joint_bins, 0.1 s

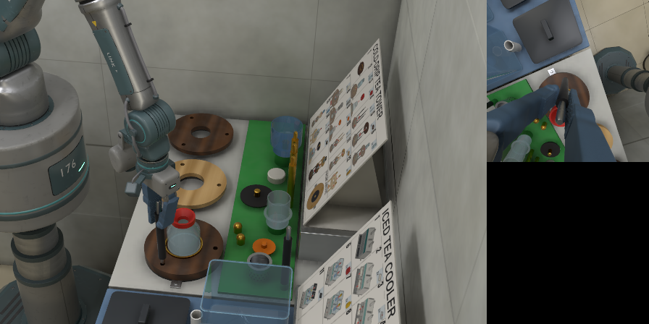R joints 15 33 120 -1 26 -82, 474 -121 164, 0 0 -100, -92 38 0, 17. Torso joints 238. Base. Camera 1070 -1076 1213, -30 72 -63, 92 40 2

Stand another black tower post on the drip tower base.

128 130 128 128 126 128 27 128 128 128 128
